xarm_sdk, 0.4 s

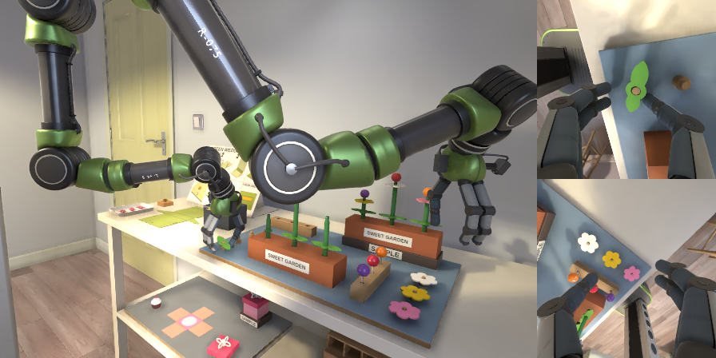R 544 -489 947, 0 0 -100, -62 -78 0, 79, tips 0 -49 146, 12 47 147, -12 47 147. L 394 27 794, -6 7 -100, 99 -9 -7, 42, tips 0 30 145, 12 -29 146, -12 -29 146. Camera -75 -640 1114, 68 71 -16, 72 -69 3
right.set_servo_cartesian([544.3, -488.5, 946.6, 179.8, -0.1, -38.5])
right.set_gripper_position(534)
right.move_thumb(0.0, -49.0, 145.6)
right.move_index(11.5, 47.4, 146.9)
right.move_middle(-11.5, 47.4, 146.9)
left.set_servo_cartesian([393.9, 27.2, 794.3, -176.0, -3.8, 84.3])
left.set_gripper_position(283)
left.move_thumb(0.0, 30.5, 145.3)
left.move_index(11.5, -28.5, 146.1)
left.move_middle(-11.5, -28.7, 146.2)

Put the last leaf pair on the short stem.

right.set_servo_cartesian([544.4, -488.6, 946.6, 179.8, -0.1, -38.5])
right.set_gripper_position(537)
right.move_thumb(0.0, -48.7, 145.6)
right.move_index(11.5, 47.7, 146.9)
right.move_middle(-11.5, 47.7, 146.9)
left.set_servo_cartesian([396.1, 25.9, 795.2, -176.0, -3.8, 84.3])
left.set_gripper_position(281)
left.move_thumb(0.0, 29.7, 145.2)
left.move_index(11.5, -28.6, 146.0)
left.move_middle(-11.5, -28.8, 146.1)
